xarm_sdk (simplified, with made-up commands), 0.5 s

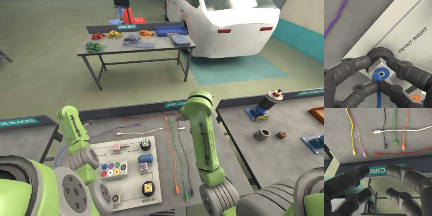R 468 -122 384, 47 -8 -88, 1 100 -8, 19, tips 18 -18 147, 18 18 147, -18 17 147, -18 -17 147. L 410 526 144, -16 7 -98, -61 -79 5, 19, tips 18 18 146, 18 -17 147, -18 -5 145, -18 7 147. Base. Camera 109 4 890, 63 2 -78, 3 -100 0
right.set_servo_cartesian([468.3, -122.1, 384.4, -174.6, 27.7, -177.8])
right.set_gripper_position(130)
right.move_thumb(18.4, -17.7, 146.9)
right.move_index(18.4, 17.5, 146.7)
right.move_middle(-18.4, 17.3, 146.7)
right.move_ring(-18.4, -17.1, 147.0)
left.set_servo_cartesian([409.6, 526.0, 143.7, 177.3, 9.9, -38.2])
left.set_gripper_position(129)
left.move_thumb(18.4, 17.7, 146.2)
left.move_index(18.4, -17.5, 146.6)
left.move_middle(-18.4, -5.5, 144.9)
left.move_ring(-18.4, 7.0, 146.8)
base.move(0.0, 0.0, 0.0)

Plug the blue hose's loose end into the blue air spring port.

right.set_servo_cartesian([468.0, -122.2, 384.4, -174.7, 27.7, -177.9])
right.set_gripper_position(134)
right.move_thumb(18.4, -17.5, 146.4)
right.move_index(18.4, 17.8, 146.8)
right.move_middle(-18.4, 17.0, 146.6)
right.move_ring(-18.4, -17.3, 147.0)
left.set_servo_cartesian([386.8, 536.0, 149.1, 175.4, -4.5, -35.7])
left.set_gripper_position(132)
left.move_thumb(18.4, 17.9, 146.2)
left.move_index(18.4, -17.8, 146.7)
left.move_middle(-18.4, 3.2, 141.4)
left.move_ring(-18.4, -5.7, 140.9)
base.move(0.0, -0.1, 0.0)
